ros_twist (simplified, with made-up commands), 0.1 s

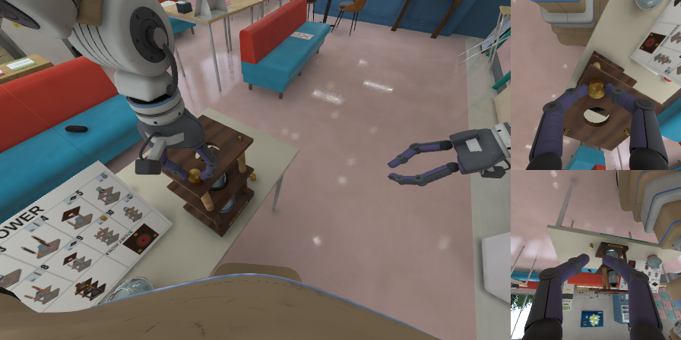R 358 -304 300, 18 55 -82, -95 32 0, 19, tips 0 -18 146, 0 18 147. L 287 140 341, 0 0 -100, -5 100 0, 21, tips 0 20 145, 0 -17 146. Base. Head 4 54. Camera 94 3 634, 58 4 -81, 7 -100 0

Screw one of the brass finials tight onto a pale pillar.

right_twist: {linear: {x: 0.013, y: 0.120, z: 0.026}, angular: {x: 0.20, y: -0.07, z: -0.09}}
right_gripper: {position: 0.027}
right_thumb: {thumb_x: 0.000, thumb_y: -0.060, thumb_z: 0.000}
right_index: {index_x: 0.000, index_y: 0.065, index_z: 0.001}
left_twist: {linear: {x: -0.009, y: -0.005, z: -0.023}, angular: {x: 0.00, y: 0.00, z: 0.00}}
left_gripper: {position: 0.006}
left_thumb: {thumb_x: 0.000, thumb_y: 0.000, thumb_z: 0.000}
left_index: {index_x: 0.000, index_y: 0.000, index_z: 0.000}
cmd_vel: {linear: {x: 0.000, y: 0.000}, angular: {z: 0.00}}
head: {pan: 0.00, tilt: 0.00}
